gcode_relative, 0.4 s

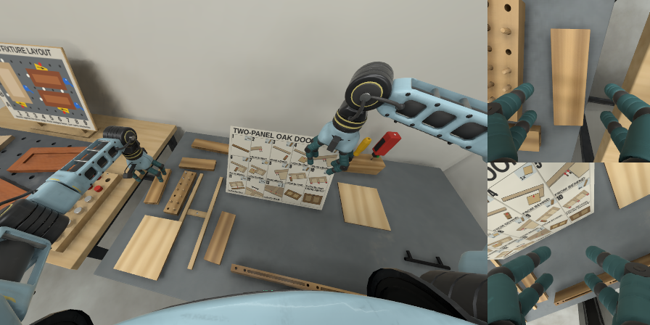R 400 -267 301, 0 0 -100, -70 -71 0, 38, tips 19 -28 131, 19 27 131, -19 27 131, -19 -28 131. L 559 345 89, -2 -1 -100, 14 99 -1, 79, tips 19 48 131, 19 -47 131, -19 -48 131, -19 48 131. Base. Camera 130 -7 667, 62 -7 -78, -10 -99 0

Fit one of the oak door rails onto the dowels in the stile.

T1 G91 G1 X-0.4 Y-0.2 Z0.1 A0.0 B0.0 C0.0 S39.0
T2 G91 G1 X0.0 Y0.0 Z0.0 A0.0 B0.0 C0.0 S79.5
